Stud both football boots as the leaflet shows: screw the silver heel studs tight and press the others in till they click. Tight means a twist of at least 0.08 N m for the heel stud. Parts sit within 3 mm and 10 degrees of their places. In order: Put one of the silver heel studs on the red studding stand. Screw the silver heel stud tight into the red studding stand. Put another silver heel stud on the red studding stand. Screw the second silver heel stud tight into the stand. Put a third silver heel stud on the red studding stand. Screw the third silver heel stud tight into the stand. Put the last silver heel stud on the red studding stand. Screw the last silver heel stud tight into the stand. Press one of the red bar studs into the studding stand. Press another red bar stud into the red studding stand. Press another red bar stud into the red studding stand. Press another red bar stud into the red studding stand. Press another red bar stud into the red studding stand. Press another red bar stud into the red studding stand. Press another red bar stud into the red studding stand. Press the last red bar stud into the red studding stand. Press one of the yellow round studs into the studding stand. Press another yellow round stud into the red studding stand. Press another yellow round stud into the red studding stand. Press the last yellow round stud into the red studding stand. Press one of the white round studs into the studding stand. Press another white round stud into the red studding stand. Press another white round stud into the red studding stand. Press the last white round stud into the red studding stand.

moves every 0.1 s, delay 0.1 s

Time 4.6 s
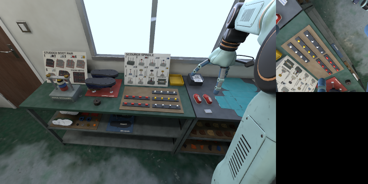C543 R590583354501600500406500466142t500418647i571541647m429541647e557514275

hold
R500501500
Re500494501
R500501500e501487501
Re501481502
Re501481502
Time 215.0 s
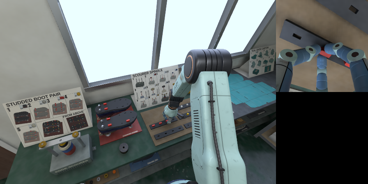C543 R561683367500600500406500466009t500489647i511506647m488506647e555546323

Rt500512493i482490489m518490489
R500496500t500511494
R499490500m517492490
R498481500
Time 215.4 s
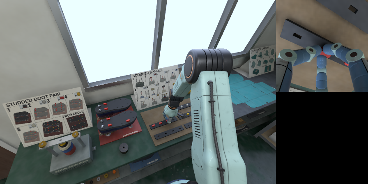C543 R561681366500600500406500466006t500490645i510505646m489505646e554545321

R495473500
R480466499
R463464499
R454464499
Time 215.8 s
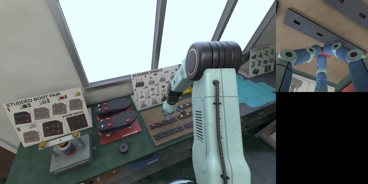C543 R552668366500600500406500466006t500490645i510505646m490505646e549536314

R451466499
R449467499
R448468499500499500500
R447473499
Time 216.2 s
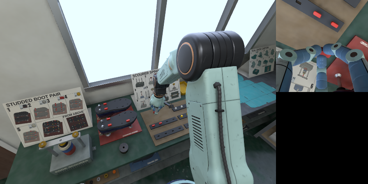C543 R530653366501600501406501466006t500490645i510505646m490505646e540529305

R445478499
R442485499499500501500
R442492499
R441496499
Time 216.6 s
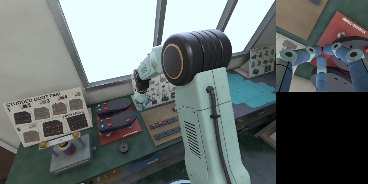C543 R505646366501600500406501466006t500490645i510505646m490505646e530530302

R443500499
R458506499
R473511499
R488508500i483493490m517493490
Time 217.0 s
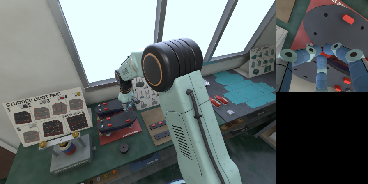C543 R486648365501600500406501466006t500490645i510505646m490505646e521535304

R497503500
hold
hold
R501508500
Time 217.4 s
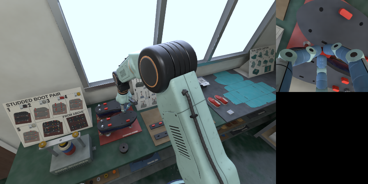C543 R485649365500600500406500466006t500490645i510505646m490505646e520535305

R502515499
R502514499
R501508500
R500505500
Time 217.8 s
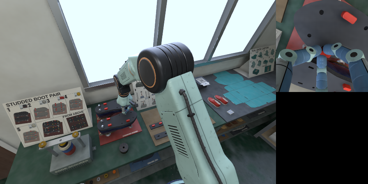C543 R486654365500600500406500466006t500490645i510505646m490505646e519537306

R500504500
Rt500509495i482493490m518494490
R500501500
hold
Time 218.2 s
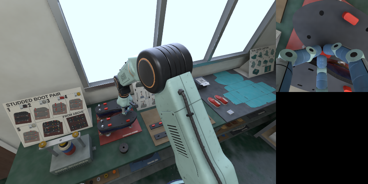C543 R485655365500600500406500466006t500490645i510505646m490506646e519538307

hold
R500504500t500516490i475488482m525489482
R500507500t500521486i469485475m531485475
R500509500t500521486i468485474m531485475
R500510500
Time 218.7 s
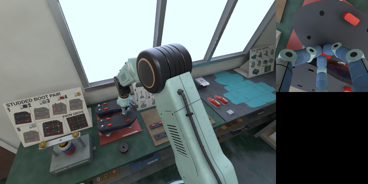C543 R485656365500600500406500466004t500492644i510504645m490505645e519538307

R500510500m531486476
Rt500521486i470484476m529483476
R500505500
R500501500
R500498500
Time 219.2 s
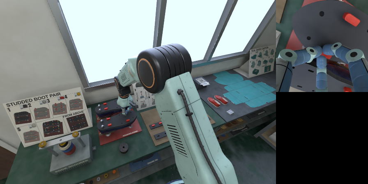C543 R486655365500600500406500466004t500492644i510504645m490505645e519538307

R500496500
R500495500
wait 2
R500498500t500516490i476487483m524487483
R500500500t500506497i491495495m509495495
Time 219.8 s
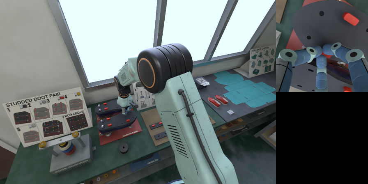C543 R486655365500600500406500465004t500491645i510504646m490505645e519538307

Rt500499500i501500500m499500500
R501497500t500497500i502502500m497501500
R503487500t500496500i504502500m496502500
R509477499t500493501i505504500m495504500
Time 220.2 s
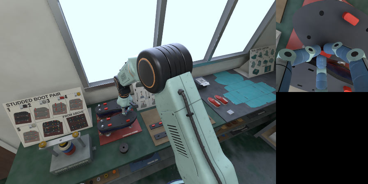C543 R486654365500600500406500466010t500489645i512505646m488506646e520536306

R529480498
R550489498t500495501
R559497498
R561503497i500501500
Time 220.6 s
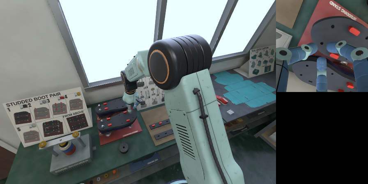C543 R501647364500600500406500466022t500482646i517509647m483509646e530529302

R559512497
R556521498
R552531498
R548538498
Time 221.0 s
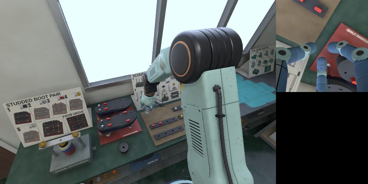C543 R527654363499600500406499465023t500481646i517510647m483509646e540529305

R545541498
R542542498
R528537498
R513530499
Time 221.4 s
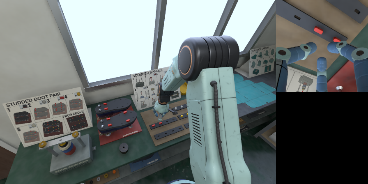C543 R546671362500600499406499465023t500481646i517510647m483509646e546538315

R504517500
hold
R500500500
hold
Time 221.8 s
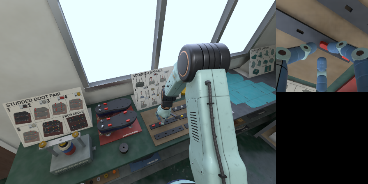C543 R548677362500600500406500465023t500481646i517510647m483509646e547540317

R499502500
R499509500
R500515500
R500514501
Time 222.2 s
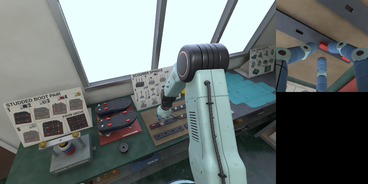C543 R547680362500600500406500465023t500481646i517510647m483509646e547543320

R500509501
R500505500
hold
R500500499
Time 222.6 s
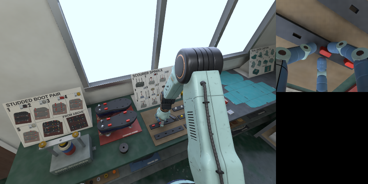C543 R547684362500600500406500465023t500481646i517510647m483509646e547545321

hold
Rt500505500i496498500m504498500
hold
Rt500505500i496498500
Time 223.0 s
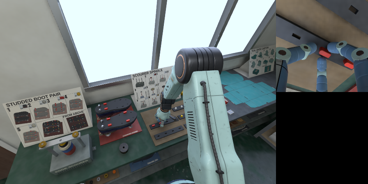C543 R547684362500600500406500465019t500483647i515509647m485509646e547544321

Rt500505500i496497500m504498500
Rt500505500i496497500m504498500
Rt500505500i496497500m504498500
Rt500502499i496498498m503499499
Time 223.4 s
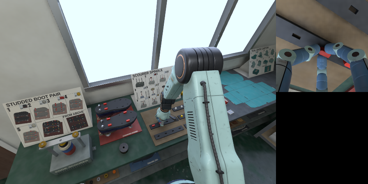C543 R547684362500600500406500465010t500488647i512507647m488507647e547544321

Rt500506496i490495494m509495495
Rt500511493i485491490m515491490
Rt500512493i484491489m516491489
R500499500i485492490m515492490
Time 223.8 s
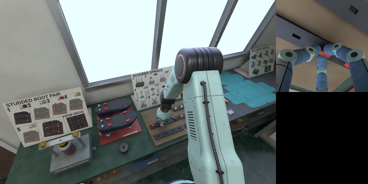C543 R547684362500600500406500465007t500490646i510505646m489506646e547544321

R500495500
R500490500
R499482500
R496474501
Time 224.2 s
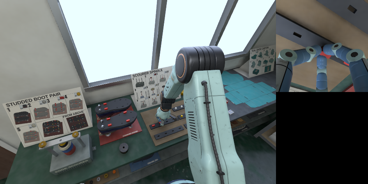C543 R547680362500600500406500465006t500490645i510505646m489506645e547541318

R484466505
R471460508
R461459510
R457461510
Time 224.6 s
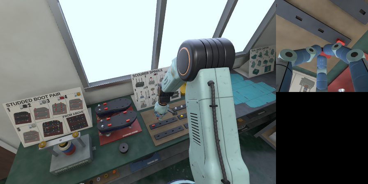C543 R538665364500600500406500466006t500490645i510505646m489506645e542533310

R456464511
R454466512
R451473513
R448481514
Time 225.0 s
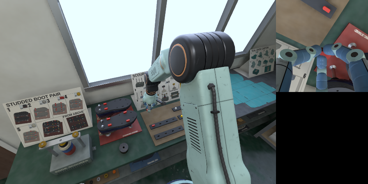C543 R519649369501600500406501466006t500490645i510505646m489506645e534531305

R445491514
R443497515
R445500514
R449501513
